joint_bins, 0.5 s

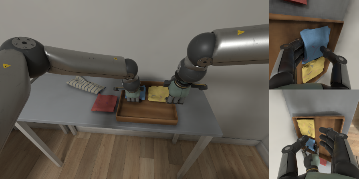R joints 126 29 -117 116 -65 -6 -6, 588 -125 150, 50 1 -87, -87 0 -50, 30, tips 0 -25 145, 23 22 147, 0 23 147, -23 23 147. L joints 104 15 -117 89 -57 -21 -18, 699 59 37, 59 0 -81, 81 -1 59, 31, tips 0 26 145, 23 -23 146, 0 -23 146, -23 -23 147. Torso joints 617. Base. Camera 140 7 552, 75 7 -66, 9 -100 0

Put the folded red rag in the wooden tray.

128 128 128 128 128 128 128 63 128 128 128 128 128 128 128 128 128 128 128 128 128 128 128 127 128 129 127 62 128 128 128 128 128 128 128 128 128 128 128 128 128 128 128 128
